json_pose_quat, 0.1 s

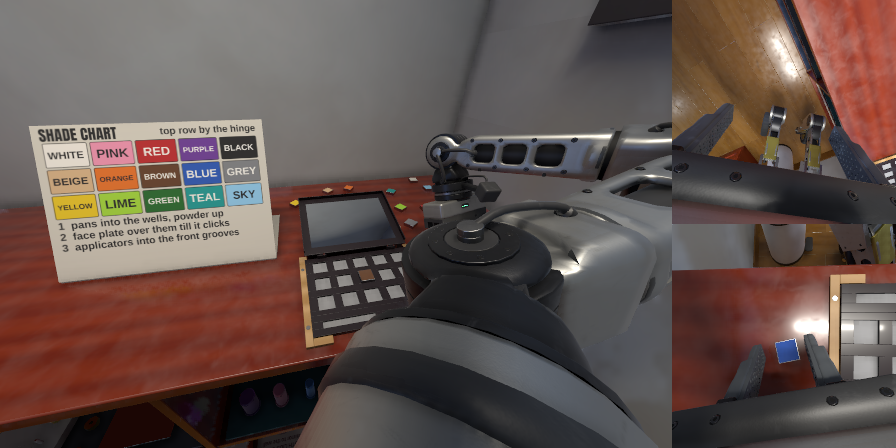R 33 -485 43, -37 27 -89, 59 81 0, 46. L 442 147 253, 0 0 -100, 0 -100 0, 110. Base. Head -60 34. Camera 84 -77 351, 41 -72 -57, -87 -50 0
{"right": {"position": [0.033, -0.485, 0.043], "rotation": [0.226, -0.301, -0.923, -0.074], "gripper": 0.046}, "left": {"position": [0.442, 0.147, 0.253], "rotation": [0.000, 1.000, 0.000, 0.000], "gripper": 0.110}, "base": [0.000, 0.000, 0.000], "head": [-1.052, 0.601]}

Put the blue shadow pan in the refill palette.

{"right": {"position": [0.033, -0.485, 0.031], "rotation": [0.226, -0.297, -0.925, -0.072], "gripper": 0.042}, "head": [-1.050, 0.600]}
